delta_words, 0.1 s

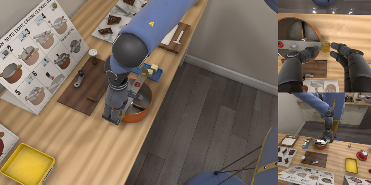R -25 784 418, 0 100 0, -44 0 -90, 36, tips 0 -30 177, 15 28 178, -15 28 178. Camera 901, 6 84 54, 100 -7 0

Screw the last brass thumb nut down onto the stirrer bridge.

R left 1 near 1 ccw 25 close 1t500501500i500500500m500500500
